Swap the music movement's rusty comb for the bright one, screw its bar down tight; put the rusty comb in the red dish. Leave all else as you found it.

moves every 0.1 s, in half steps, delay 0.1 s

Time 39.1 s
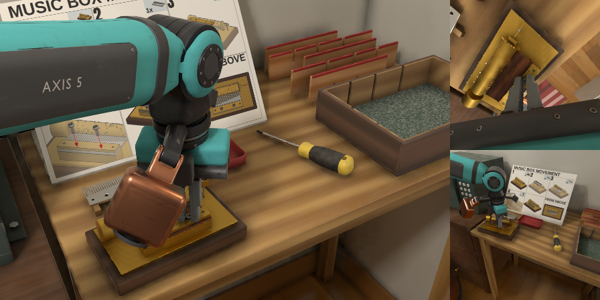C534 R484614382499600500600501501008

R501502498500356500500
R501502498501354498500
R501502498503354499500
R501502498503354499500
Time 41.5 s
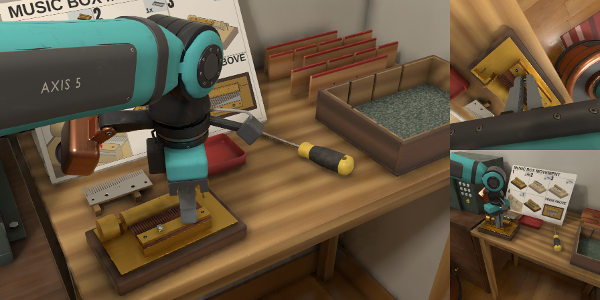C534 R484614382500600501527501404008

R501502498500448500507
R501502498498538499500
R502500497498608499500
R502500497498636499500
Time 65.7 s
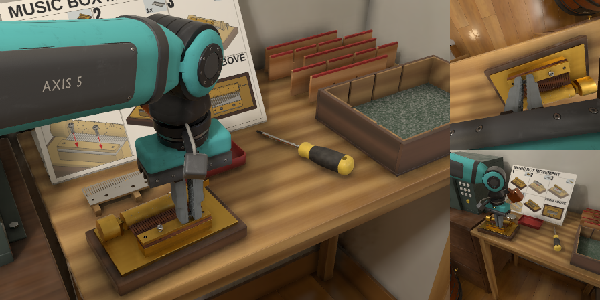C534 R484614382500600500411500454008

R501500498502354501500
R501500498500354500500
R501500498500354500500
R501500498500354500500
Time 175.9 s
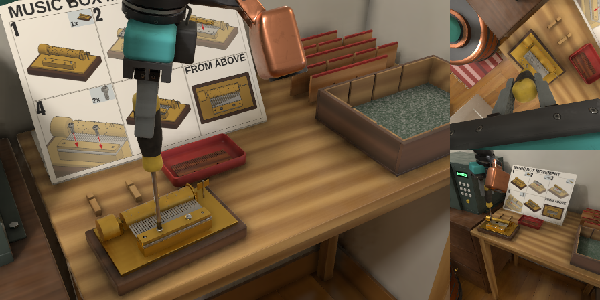C534 R474573375483599499495500600033

R502512497500528500500
R500500496500496500500
hold
hold
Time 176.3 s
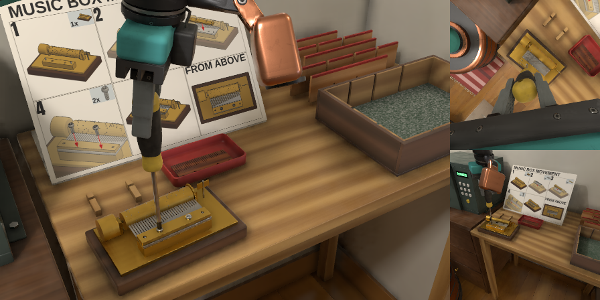C534 R474573375483599501506500600033

hold
hold
R502498497
R501496498
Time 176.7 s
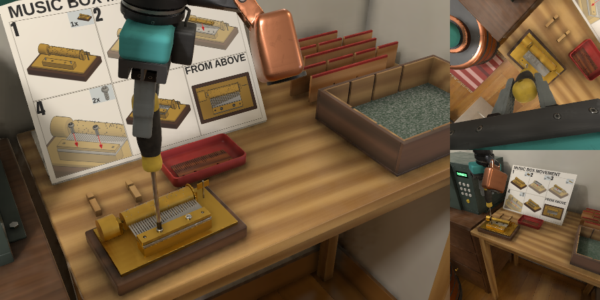C534 R474573375483599500500500600033

R501492498
R501490498
R502490497
R502492497
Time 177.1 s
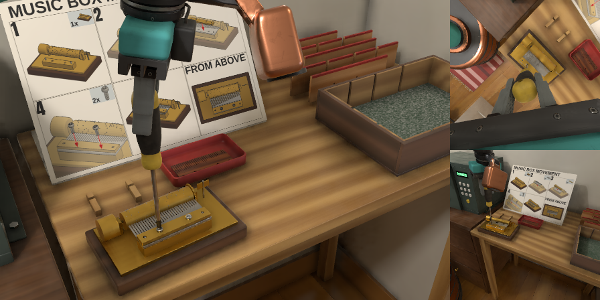C534 R474572375483599500500500600033

hold
hold
hold
R504496498500478500500
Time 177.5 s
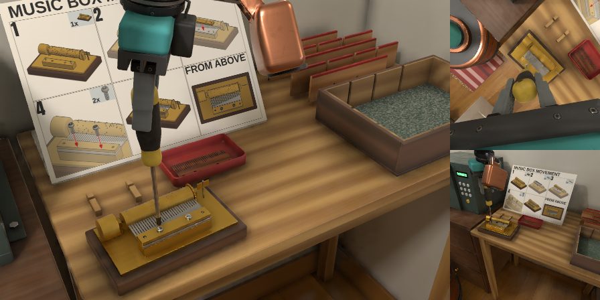C534 R474571375483599500500500600033

R509492501501454498500
R514494503501420498500
R517498507500398500500
R519500506498382499500
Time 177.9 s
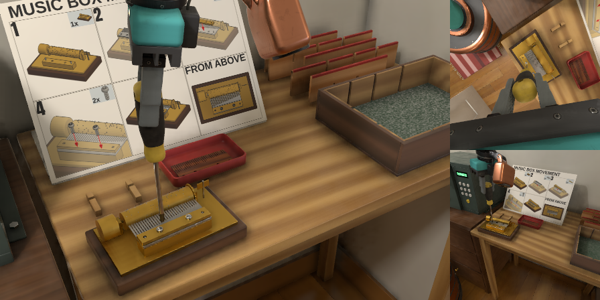C534 R475570376485599495472500596033

R521500507498376499500
R521500507500374500500
R522500510500374500500
R523500508500374500500
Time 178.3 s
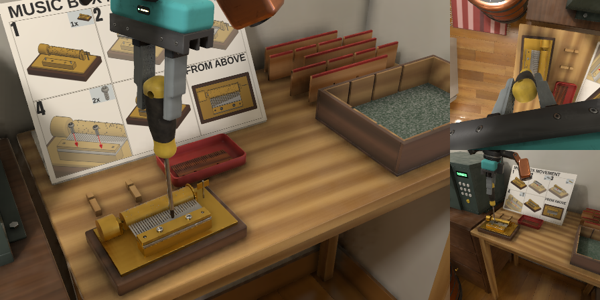C534 R478570378492599486417501555033

R523502508500374500500
R522502510500376500500
R520502509500380500500
R517500507500396500500
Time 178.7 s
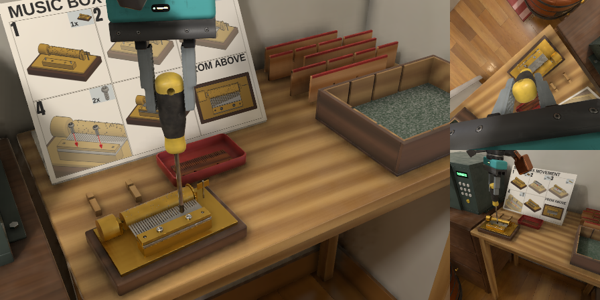C534 R481570380502599484400501496033

R516500504498418499500
R511500501498448499500
hold
hold
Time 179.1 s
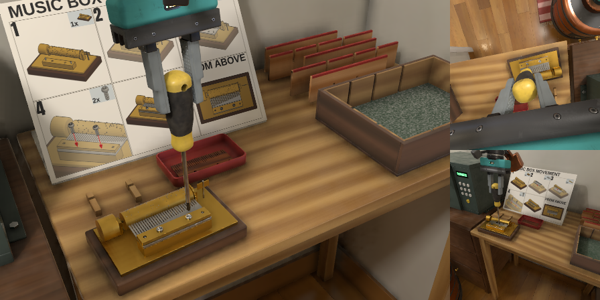C534 R484570381511599486416501446033

hold
hold
R501506494500498500500
R501512491
R501518491
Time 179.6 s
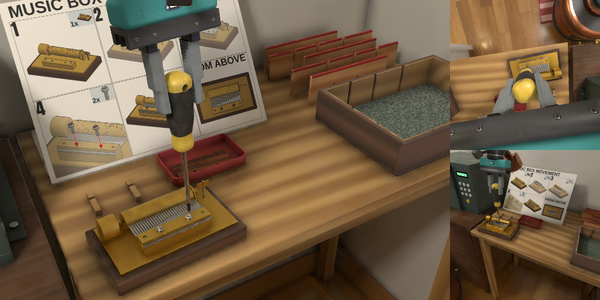C534 R484571381511598486417501444033

R501520494502502501500
R502518497502516501500
R501516498502534501500
R501518498499552502500
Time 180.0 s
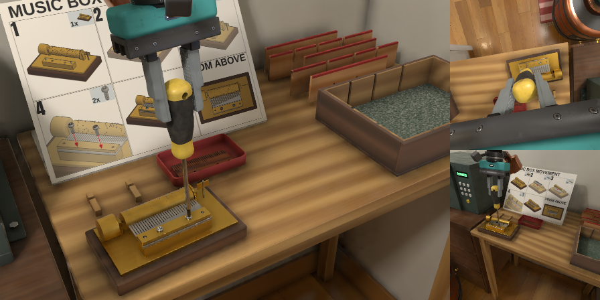C534 R484573380510599487415502447033

R501518498499562502500
R501518498501568503500
R501518498501570503500
R501518498501572503500
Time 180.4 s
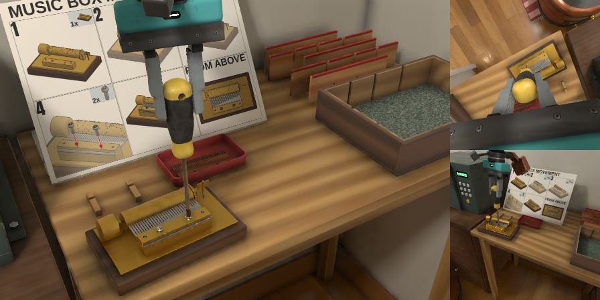C534 R484573380506599484404501473033

R501518498499572502500
R501518498499572502500
R501518498499572502500
R500518496500572500500
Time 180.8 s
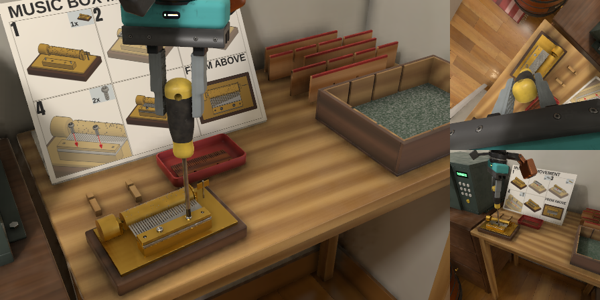C534 R484573381497599483402500518033

R500518496500572500500
R500514496499570502500
R500510496499570502500
R501510498499570502500
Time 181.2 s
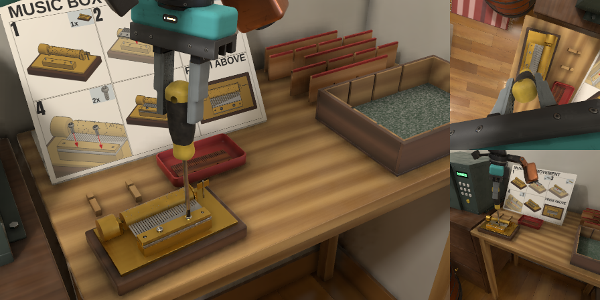C534 R484573380490599487416499555033

R501510498499572502500
R501510498499572502500
R501510498499570502500
R499510497497558501500
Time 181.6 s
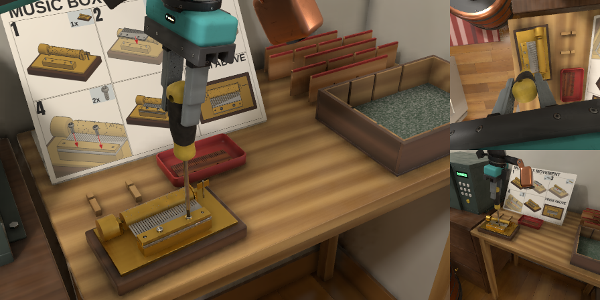C534 R484573381485599491439498580033

R499510497497544501500
R499510497497534501500
R502510497499528502500
R502510497499528502500
